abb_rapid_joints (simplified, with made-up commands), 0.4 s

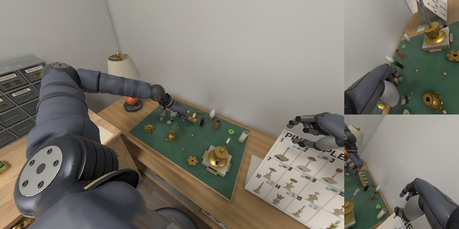R joints 72 60 -61 128 63 -43 29, 508 -96 319, 35 36 -87, 61 61 50, 16, tips 15 25 124, 15 69 125, 6 43 75, -10 40 66, -21 39 60. L joints 110 75 -130 115 82 -32 -1, 486 304 115, 5 5 -100, -76 65 -1, 26, tips 15 -18 124, 15 -75 125, 7 -43 74, -10 -40 66, -22 -39 59. Torso joints 658. Base. Camera 114 51 612, 55 44 -71, 63 -78 0
T_ROB_R: MoveAbsJ [71.6,60.2,-60.9,127.7,63.3,-43.5,29.1], v10, fine, tool0;
T_ROB_R: g_MoveTo 16.4;
T_ROB_R: Set_thumb [14.9,24.6,124.2];
T_ROB_R: Set_index [15.4,68.8,125.3];
T_ROB_R: Set_middle [6.5,43.3,74.8];
T_ROB_R: Set_ring [-10.0,39.8,65.8];
T_ROB_R: Set_little [-21.1,38.7,59.9];
T_ROB_L: MoveAbsJ [109.7,75.1,-129.6,114.9,82.1,-31.8,-0.6], v10, fine, tool0;
T_ROB_L: g_MoveTo 25.8;
T_ROB_L: Set_thumb [15.3,-18.5,124.5];
T_ROB_L: Set_index [15.1,-75.4,125.4];
T_ROB_L: Set_middle [6.6,-43.2,73.8];
T_ROB_L: Set_ring [-10.0,-40.1,66.1];
T_ROB_L: Set_little [-21.6,-39.4,59.4];
Set_torso [658.2];
Set_base [0.0,0.0,0.0];

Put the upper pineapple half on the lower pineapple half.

T_ROB_R: MoveAbsJ [71.6,60.2,-61.0,127.6,63.2,-43.3,29.0], v10, fine, tool0;
T_ROB_R: g_MoveTo 16.7;
T_ROB_R: Set_index [15.3,69.0,125.2];
T_ROB_R: Set_middle [6.4,43.2,74.8];
T_ROB_R: Set_ring [-10.0,39.8,65.7];
T_ROB_R: Set_little [-21.6,38.7,59.8];
T_ROB_L: MoveAbsJ [100.7,85.0,-122.6,114.1,99.7,-32.8,-5.0], v150, fine, tool0;
T_ROB_L: g_MoveTo 26.3;
T_ROB_L: Set_thumb [15.4,-18.1,124.5];
T_ROB_L: Set_index [15.0,-76.0,125.2];
T_ROB_L: Set_middle [6.6,-43.1,73.8];
T_ROB_L: Set_ring [-10.1,-40.0,65.9];
T_ROB_L: Set_little [-21.4,-39.5,59.5];
Set_base [0.1,0.0,0.0];
